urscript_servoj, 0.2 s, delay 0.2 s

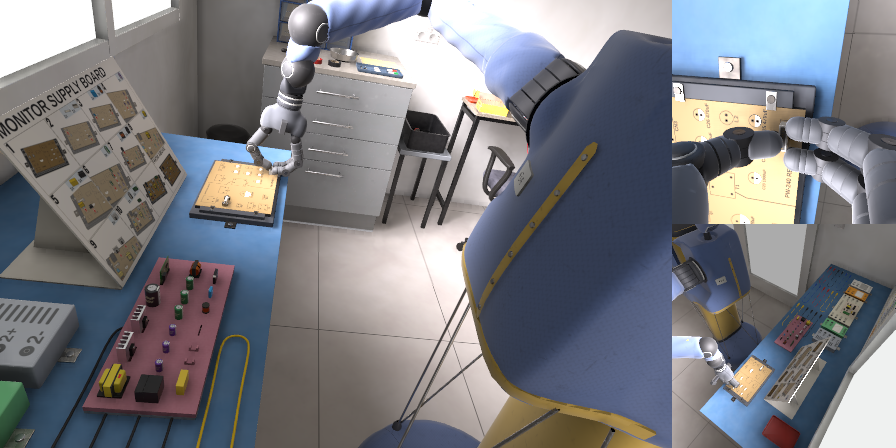R joints 122 65 -128 126 -71 -1 -41, 620 -410 31, 14 2 -99, -98 -14 -14, 1, tips 0 -13 158, 15 11 160, -15 11 160. Torso joints 578. Camera 427 577 531, 0 -84 -53, -98 -11 17
servoj([2.1354, 1.1382, -2.2260, 2.2013, -1.2427, -0.0115, -0.7110])
rq_move(253)
set_thumb([0.000, -0.013, 0.158])
set_index([0.015, 0.011, 0.160])
set_middle([-0.015, 0.011, 0.160])
set_torso([0.578])

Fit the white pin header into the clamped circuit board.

servoj([2.1389, 1.1414, -2.2202, 2.2048, -1.2497, -0.0070, -0.7094])
rq_move(255)
set_thumb([0.000, 0.000, 0.151])
set_index([0.015, 0.002, 0.155])
set_middle([-0.015, 0.000, 0.155])
